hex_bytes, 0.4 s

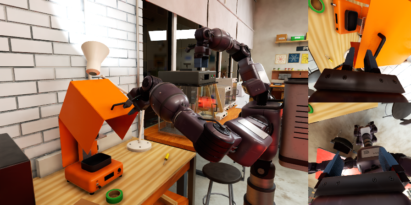R 273 -11 1160, 0 100 0, 57 0 82, 94. L -113 189 892, -61 68 41, -56 -73 38, 28. Camera 632, 0 17 98, 100 0 0

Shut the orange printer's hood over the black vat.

80080080080080080000080DA0E8A8728808809B37
